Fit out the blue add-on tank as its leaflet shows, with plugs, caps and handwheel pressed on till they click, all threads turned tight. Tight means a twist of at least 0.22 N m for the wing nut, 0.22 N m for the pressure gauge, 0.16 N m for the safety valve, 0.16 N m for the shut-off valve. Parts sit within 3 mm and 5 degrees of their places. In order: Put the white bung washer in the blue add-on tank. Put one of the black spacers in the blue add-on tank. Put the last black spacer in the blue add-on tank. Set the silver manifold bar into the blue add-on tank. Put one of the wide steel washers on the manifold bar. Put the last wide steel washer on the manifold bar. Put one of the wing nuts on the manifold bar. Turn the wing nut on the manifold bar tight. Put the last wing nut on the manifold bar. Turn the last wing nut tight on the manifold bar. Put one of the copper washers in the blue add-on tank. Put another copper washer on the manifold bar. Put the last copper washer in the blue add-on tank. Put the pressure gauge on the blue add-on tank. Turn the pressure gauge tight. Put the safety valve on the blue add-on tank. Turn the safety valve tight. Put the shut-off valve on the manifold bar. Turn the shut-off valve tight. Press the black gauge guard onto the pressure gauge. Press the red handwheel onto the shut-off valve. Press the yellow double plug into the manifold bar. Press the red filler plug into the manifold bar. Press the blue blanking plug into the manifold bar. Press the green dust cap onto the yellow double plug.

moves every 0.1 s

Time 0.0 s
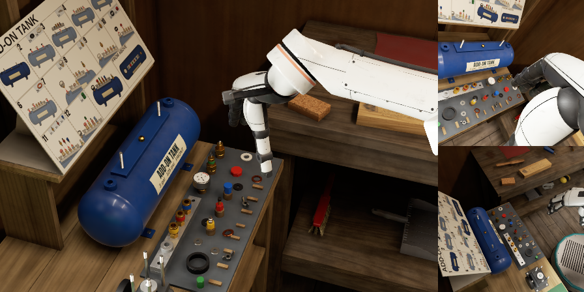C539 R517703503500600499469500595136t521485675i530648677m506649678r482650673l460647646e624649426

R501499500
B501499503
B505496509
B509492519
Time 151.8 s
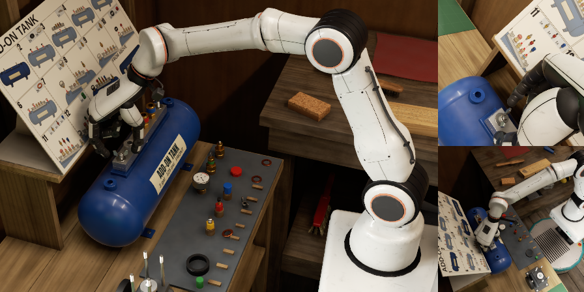C539 R442755561509600499401508490031t521530677i522602678m509562603r486558589l470555582e559659525

R505498504501502505500m500500502r500500503
R510497508501504508500m500500502r500500503
R516497508500504506500r500500503
R519499506500504502500
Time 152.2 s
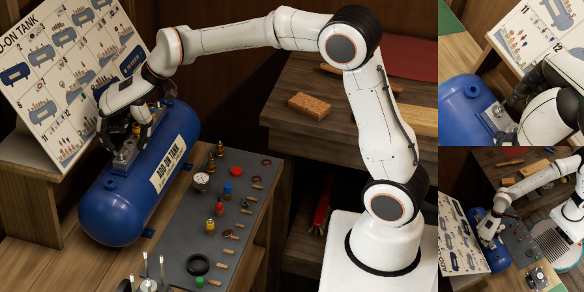C539 R447754565500600500400500495031t521530677i522602678m509562605r486558592l470555585e565656524

R518500503500505500500r500499502
R516500501500505500500
R515500497500504500500
R515500493501504500500
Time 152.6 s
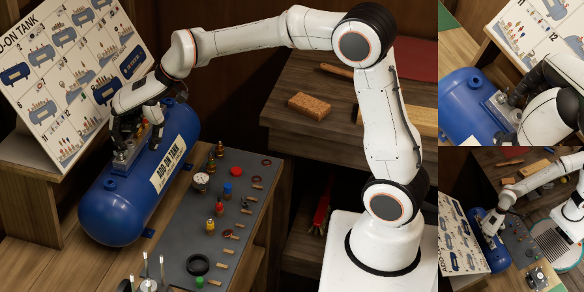C539 R453754565500600500400500502031t521530677i522602678m509562605r486557594l470555585e570654521

R512499489501504499500
R508499486500504499500
R503500484500504500500i500499500
R500500482500504500500i500498500
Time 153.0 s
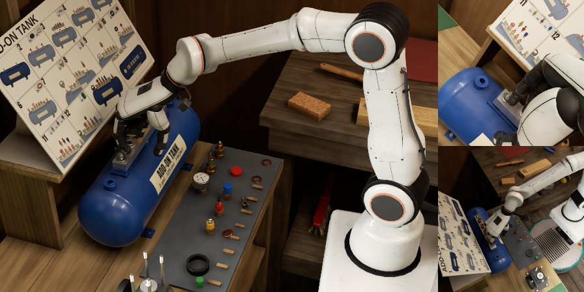C539 R456754560499600500400499509031t521530677i521604678m509562606r486557594l470555585e575652517

R495500483500504499500i500497500
R490500485500504499500
R487501490500503500500i501499500
R486501496500503500500i501502500
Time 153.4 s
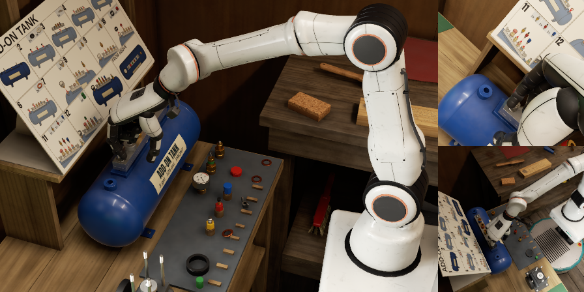C539 R452754555500600500401500515028t521530677i522598678m509562605r486557594l470555585e574652516

R486500502500504500500i500504500
R488500506500505500500i500505500
R494500510500504500500i499507501
R499500512501504500500i499506501
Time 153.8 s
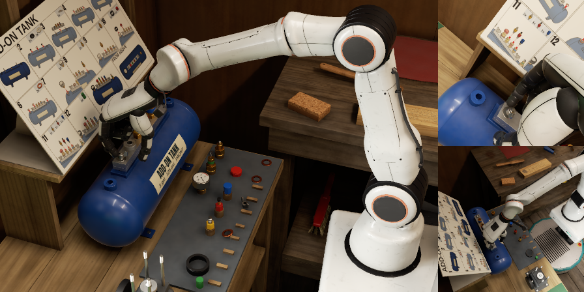C539 R447755558501600499402501522030t521530677i523600678m509562606r486557594l470555585e570653517

R504499512501505501500i498506501
R508499511501505501500
R512499507501504500500
R514500502500504500500
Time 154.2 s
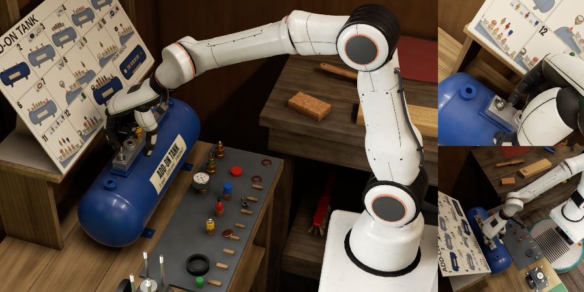C539 R451755563500600500404500528033t521530677i521607679m509562606r486557594l470555585e572653517

R515500496500505500500i499497499
R514499492500505499500i499495499
R510500487501504499500i500493499
R506500484501504500500i501493499
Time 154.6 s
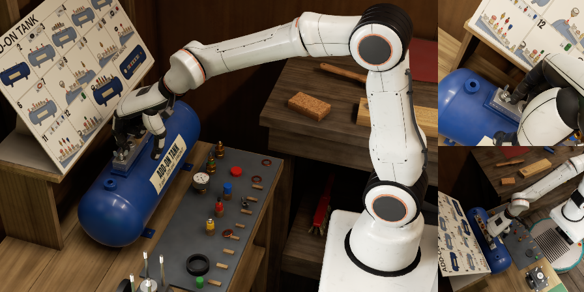C539 R455755559500600500406500535033t521530677i520607678m509562606r486557594l470555585e577651515

R502500483500504500500i501492499
R497499483500504499500i502492500
R491500485500504499500i502493500
R487501487500504500500
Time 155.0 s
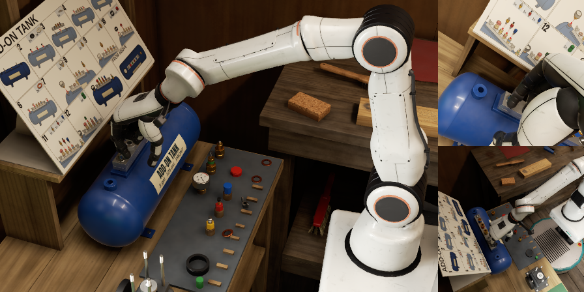C539 R453755554500600500409500542028t521530677i522597677m509562605r486557594l470555585e577651513

R485501493500504500500
R485500499500504500500i500502500
R488500504500504500500i500504501
R491500508500504500500i499506501
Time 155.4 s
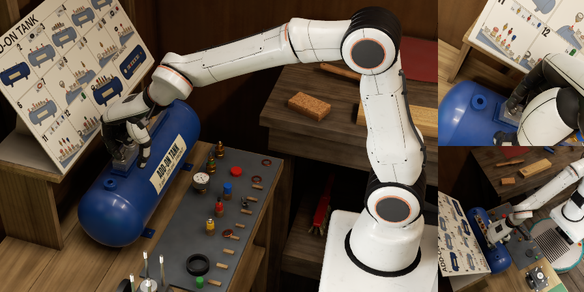C539 R447755554500600500412500548027t521530677i523595677m509562605r486557594l470555585e572652514

R495500511500504500500i499508501
R500500512501504500500i498509501
R506500512501504500500i498509501
R510500510500505500500i498508501
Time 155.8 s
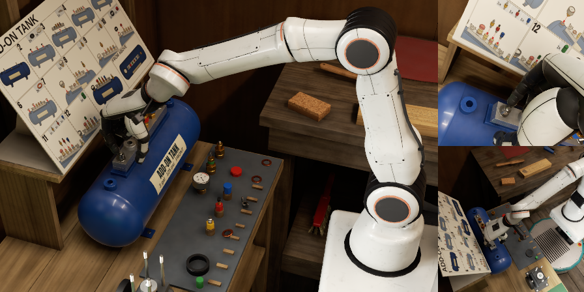C539 R448755559500600500415500553031t521531677i522604678m509562606r486557594l470555585e570653515

R513500505500505500500
R515500500501505500500
R514500494501505500500i499498500
R512500490500504500500i499495499
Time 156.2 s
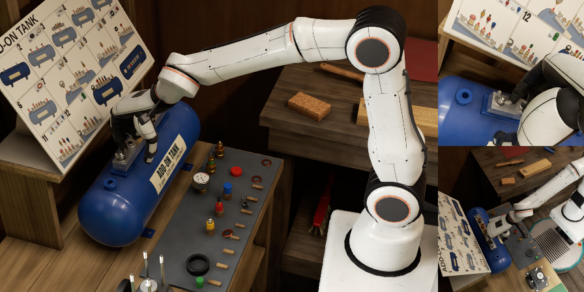C539 R453755559499600500419500559034t521530677i520609679m509562606r486557594l470555585e574652513

R508499486500504499500i500494499
R505500485500504499500i501492499
R502500489i501492499
R501499495i501492499
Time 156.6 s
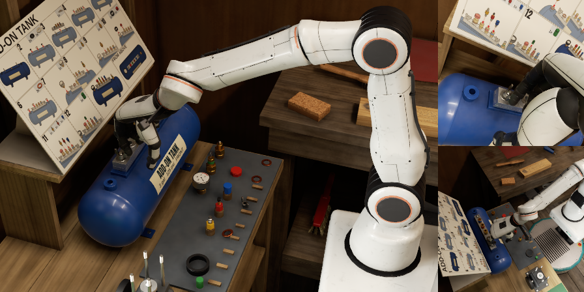C539 R455755555500600500422500563032t522530677i520604678m509562605r486557594l470555585e577651512

R500499497500500500500i501493500
Ri501494500
hold
hold
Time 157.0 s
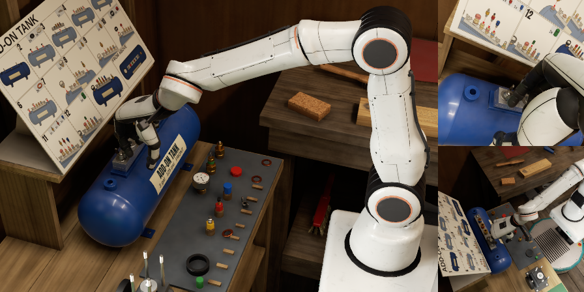C539 R455755554500600500422500563030t521530677i521600678m509562605r486557594l470555585e576651512

hold
Ri501498499
R499499495501501500500
R495499489501503500500i501499500
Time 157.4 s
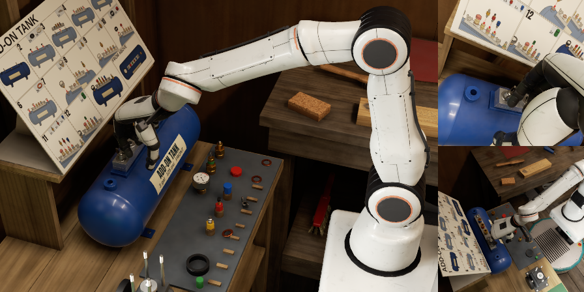C539 R454755553500600500423500564029t521530677i522600677m509562606r486557594l470555585e576651511

R491499487500504500500
R488500490500504500500i501500500
R486501494500504500500i500501500
R485501499500504500500i500503500
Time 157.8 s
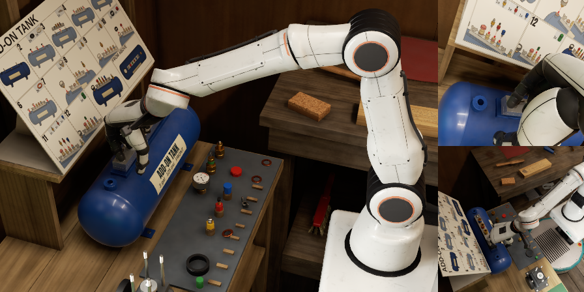C539 R449755550500600500428500569028t521530677i522597677m509562606r486557594l470555585e572652511

R487501504500504500500i499505501
R490500509500504500500
R495500511500504500500i499506501
R500500513500504500500i499506501
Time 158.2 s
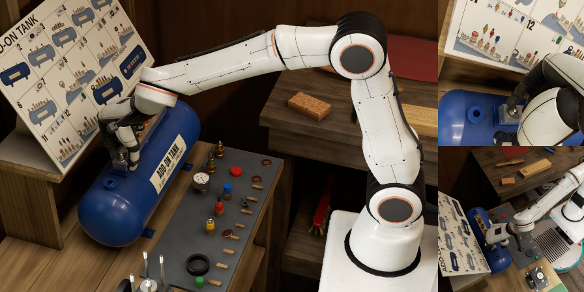C539 R445755554500600499432501574029t521530677i522600678m509562606r486557594l470555585e566654512

R505500512500504500500i499506501
R510499509501505500500i499506501
R514499505501505500500
R515500501500505500500i499502500
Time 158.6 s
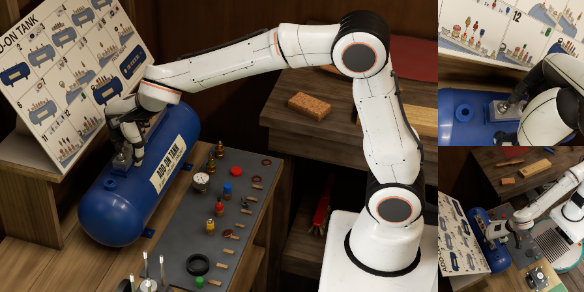C539 R448755558500600500437500578033t521530677i522607679m509562606r486557594l470555585e568654513

R514500496500505500500i499499499
R512500490501505500500i499497499
R508500485501504500500i499495499
R503499483500504499500i500493499
